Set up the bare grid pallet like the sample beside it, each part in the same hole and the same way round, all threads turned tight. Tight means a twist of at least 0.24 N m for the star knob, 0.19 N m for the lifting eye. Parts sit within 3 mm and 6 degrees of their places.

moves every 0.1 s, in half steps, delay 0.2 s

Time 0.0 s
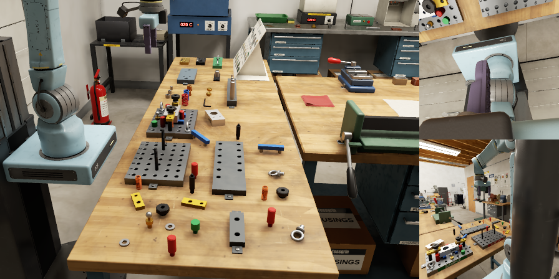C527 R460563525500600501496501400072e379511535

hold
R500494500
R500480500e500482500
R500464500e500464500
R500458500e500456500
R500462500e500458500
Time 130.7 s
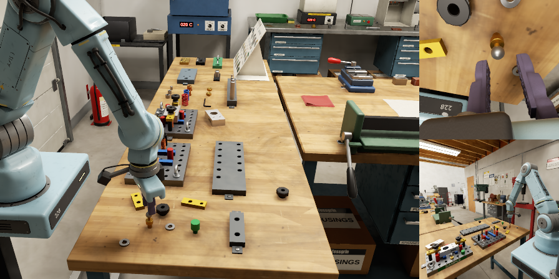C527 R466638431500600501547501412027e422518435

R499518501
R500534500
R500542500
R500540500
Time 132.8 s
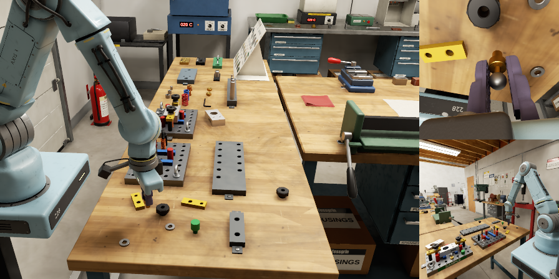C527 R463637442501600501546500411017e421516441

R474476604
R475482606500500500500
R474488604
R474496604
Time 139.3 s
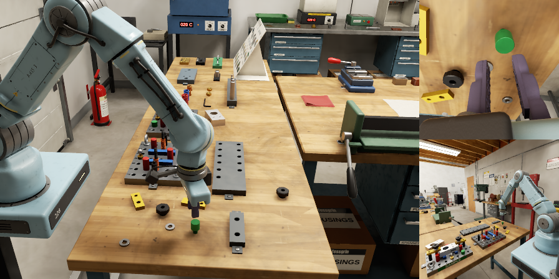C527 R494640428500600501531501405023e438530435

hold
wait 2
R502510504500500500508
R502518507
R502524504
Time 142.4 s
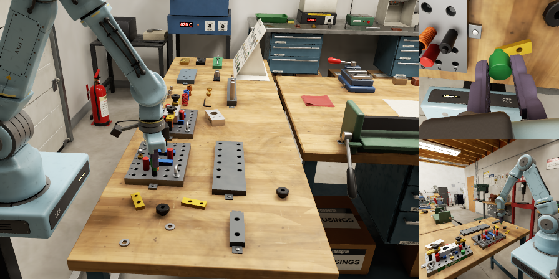C527 R463627469501600500530500405021e415511458

R443536573501502499500
R457550558
R474550536501500501500
R491540513
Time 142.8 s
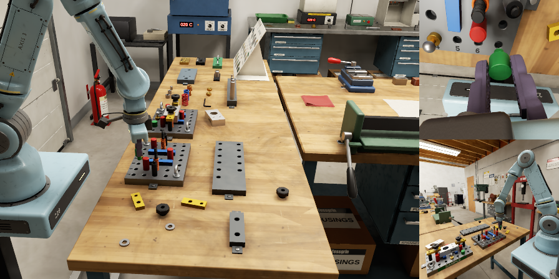C527 R449632487501600500530500405021e412510468

R499522499
hold
R500500500
hold
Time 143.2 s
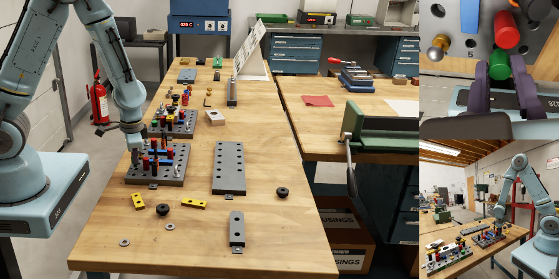C527 R446640491500600501530501405021e419514474

hold
hold
R500502500
R501504501501500501500
R501508501
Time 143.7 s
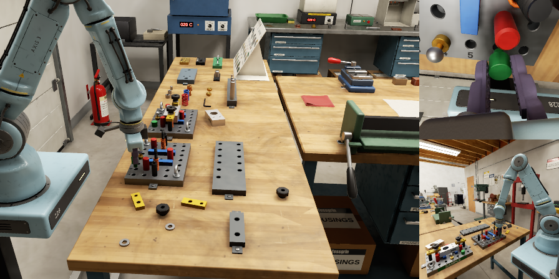C527 R446640492500600501530501405021e419514474

R500510500
R500510500
R500508500
R500508500
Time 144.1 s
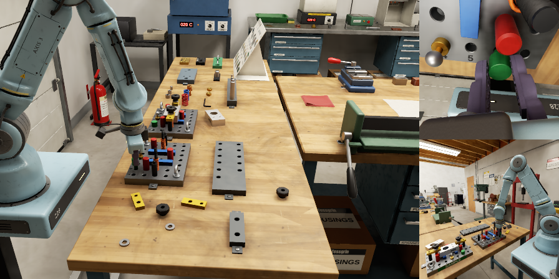C527 R446642492500600502530502405021e421515474

R500510500
R500510500
R500510500
R500508500
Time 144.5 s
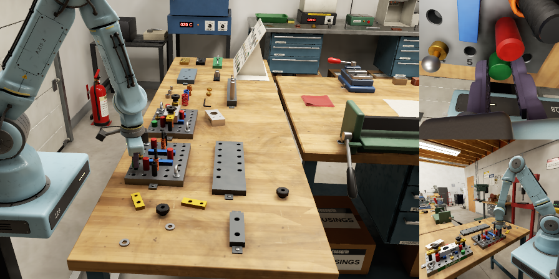C527 R446644492500600502530502405021e422516475

R500508500
R500508500
hold
hold
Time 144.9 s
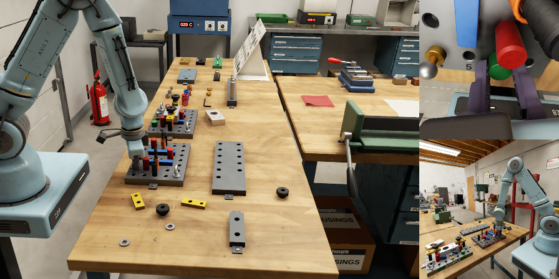C527 R446646492500600502530502405021e424518476

R500500500
hold
hold
hold
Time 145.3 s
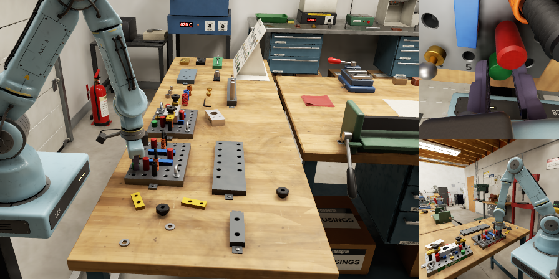C527 R446646492500600502530502405021e424518476

R500500500500500500540
R500500500500500500540
R500500500500500500540
hold
hold
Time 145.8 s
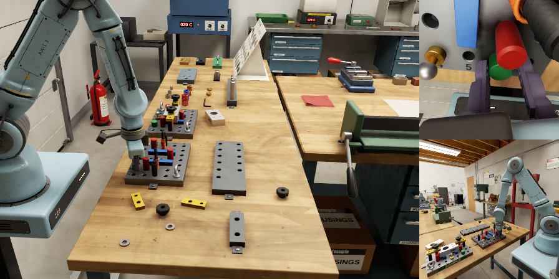C527 R446646492500600502530502405032e424518476

hold
hold
R501496501
R500486503
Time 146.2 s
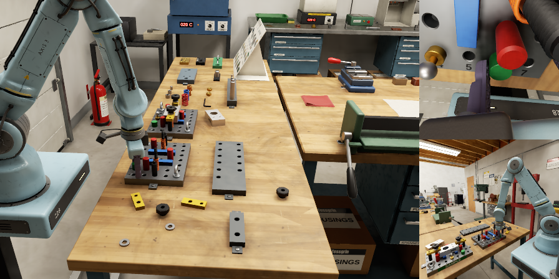C527 R446646492500600502530502405062e424518476

R499466501
R500442500500498500500
R501420501499492499500
R510416515500478497500
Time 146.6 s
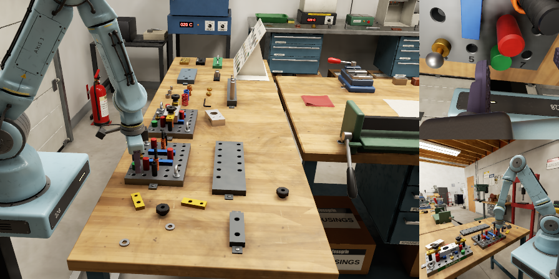C527 R446641492500600502530501405062e421515475

R526436546501458499500
R546460573501446499500
R555480590500448497500
R557490594500456497500
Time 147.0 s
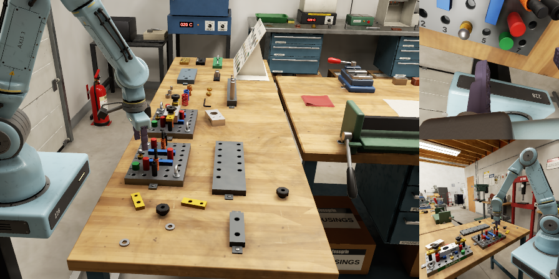C527 R450625498501600502550501413062e409509469

R557498597501462499500
R558502596501466499500
R558504596501468499500
R557508597501468499500
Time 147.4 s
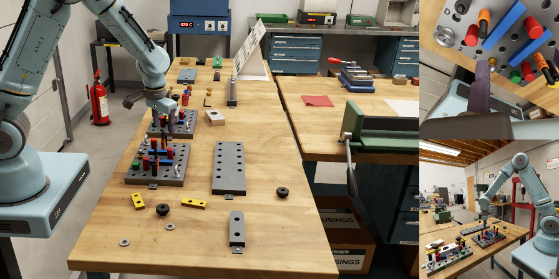C527 R462623519502600503575500434062e418514475

R557512594503468497500
R557514594503470497500
R555514593501470499500
R557518594501470499500
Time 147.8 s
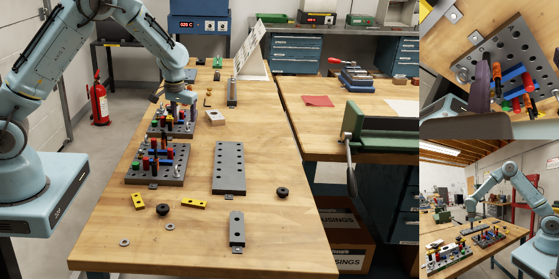C527 R475625539502600504589500454062e430524485

R557520594503470500500
R555524593503468500500
R554526592503466497500
R551528586503466497500
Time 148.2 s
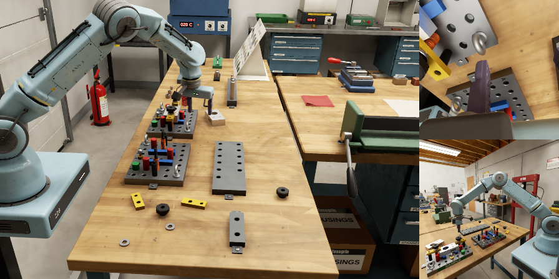C527 R487628560501600506597500476062e441539497

R545530575501466499500
R537530562503468500500
R533532555503466500500
R528540546503460500500
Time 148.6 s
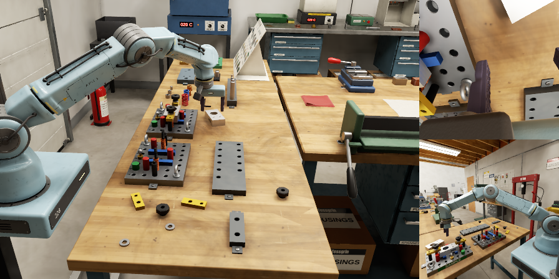C527 R497634577500600507600500501062e448559510

R521542536503460500500
R511526518501474499500
R504506504
hold
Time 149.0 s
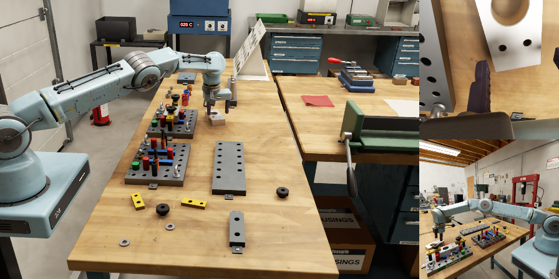C527 R502643586497600508596500528062e449581520

hold
R497508500501502501500
R496516499503502503500
R499526499
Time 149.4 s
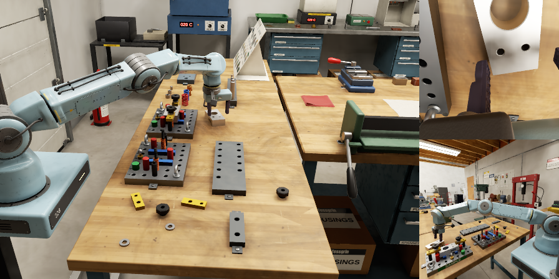C527 R502643586498600509596499529062e449582521

R501530501
R501526501
R500520500
hold
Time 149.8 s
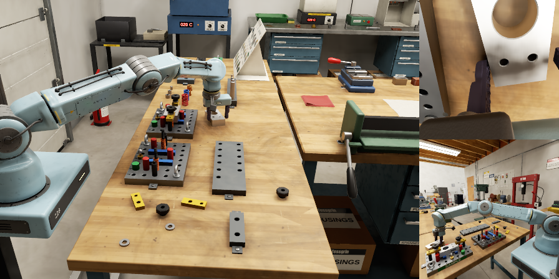C527 R502648586497599510596500529062e450584521

R500502500
hold
hold
R500500500500500500460
R500500500500500500460
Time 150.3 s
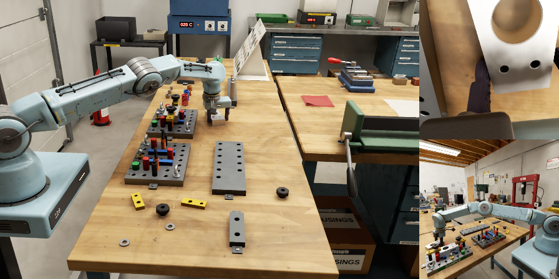C527 R502650586497599510596500529062e450586521

R500500500500500500460
R500500500500500500460
R500500500500500500490
R500500500500500500490
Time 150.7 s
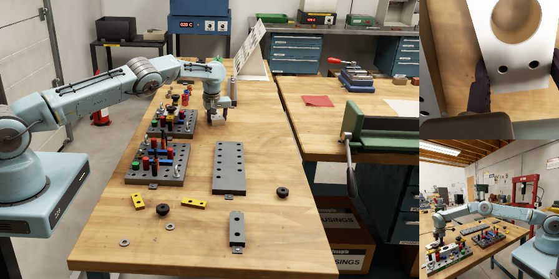C527 R502650586497599510596500529054e450586521

R500496497500500500490
R497478492500504500500
R492458482500506500500
R483448465501508499500
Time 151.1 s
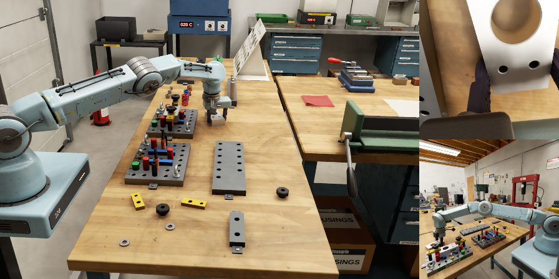C527 R502650586497600509596500528054e450585520

R474450451501508499500
R468452440501508499500
R461454428500508500500
R455456417500508500500
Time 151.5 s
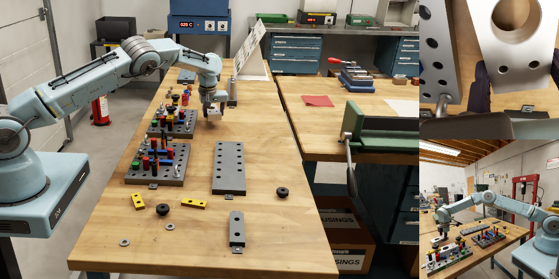C527 R498640577498600510597500523054e451568512

R453458412501508501500
R453462412501506501500e478416422
R453466412500506500500
R453470412500506500500
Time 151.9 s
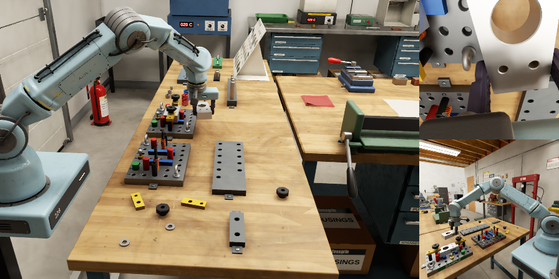C527 R488631560498599510599500517054e447546497

R452472411500506500500
R455474411500506500500
R453476410500508500500
R452478408500508500500
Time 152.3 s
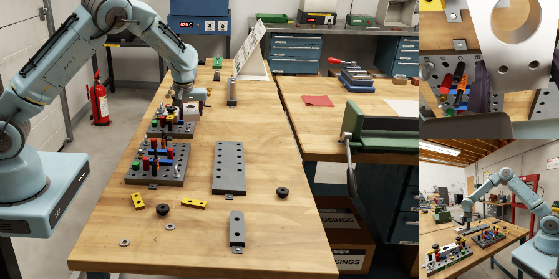C527 R478625540499600510599500512054e439531482

R453480410500506500500
R453484410500506500500
R452488408500508500500
R453496412500510500500
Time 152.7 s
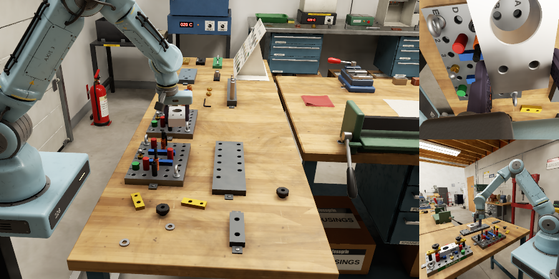C527 R467621521500600509600500507054e428519469

R458506419500510500500
R465516435500510500500
R479522458500508500500
R491520480500506500500
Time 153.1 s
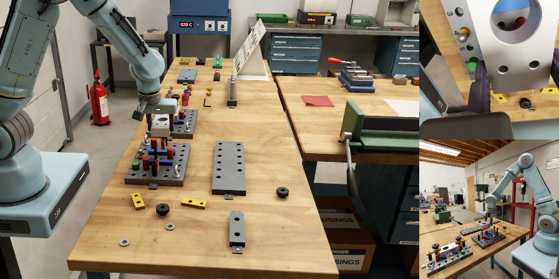C527 R457622502500600509600500499054e417512460

R496510493
hold
R500498500501500499500
hold
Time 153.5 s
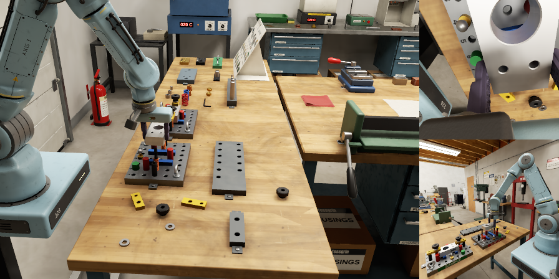C527 R455625498500600509600500496054e416511459

hold
R499500501
R499506501
R499518501503498500500
R500530500
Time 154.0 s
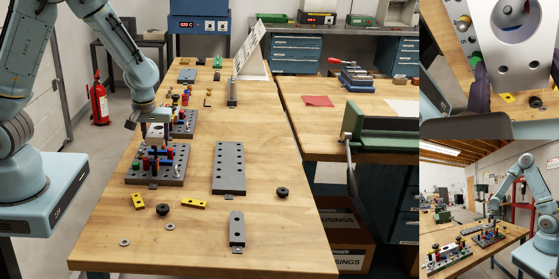C527 R455626498501600509600500496054e416511459

R500532500
R500528500
R500516500
hold
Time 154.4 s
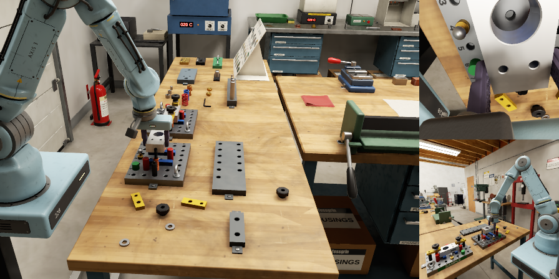C527 R455633498500599510600500496054e422515460

hold
hold
R500502500
R500506500499502499500
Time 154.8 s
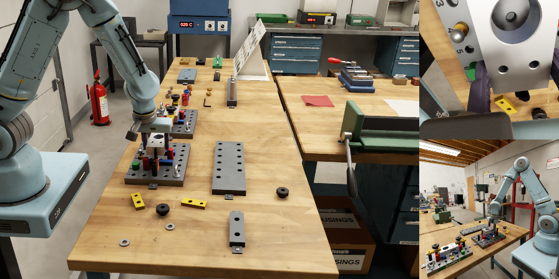C527 R455634498500599510600500496054e423515461

R500508500
R499508501
R499510499
R500510500
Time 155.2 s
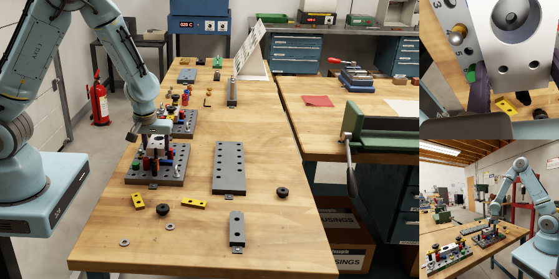C527 R455635498501600509600500495054e424515462

R500508500
R500508500
R500510500
R500510500
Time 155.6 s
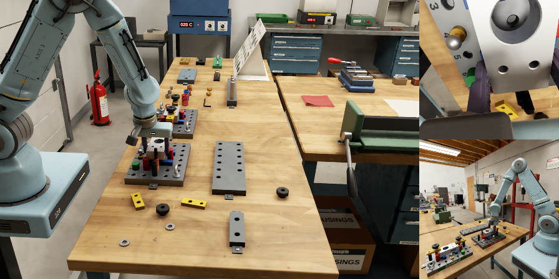C527 R455638498501600509600500496054e426517463

R500508500
R500508500
R500508500
R500508500
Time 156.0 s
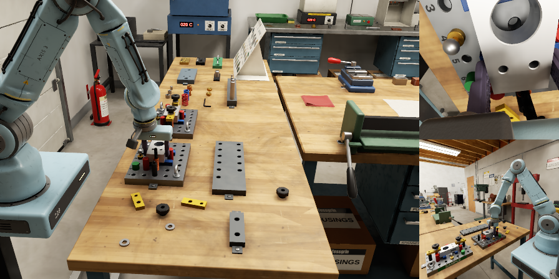C527 R455640498501600509600500496054e427518464

R500504500
hold
hold
R500498500
hold
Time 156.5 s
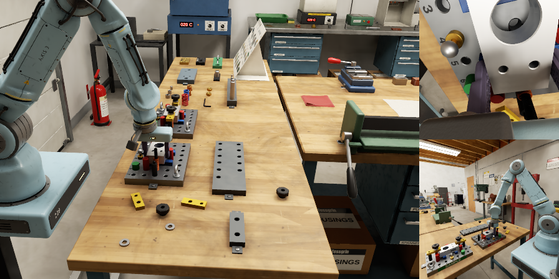C527 R455641498501600509600500495054e428519465

hold
hold
R500500500500500500510
R500500500500500500506
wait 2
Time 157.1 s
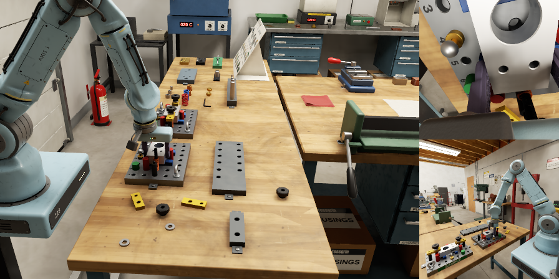C527 R455641498501600509600500495060e428519465

hold
R500498500
R497488500
R497468500
R498454487499496499500
R497454456496484499500
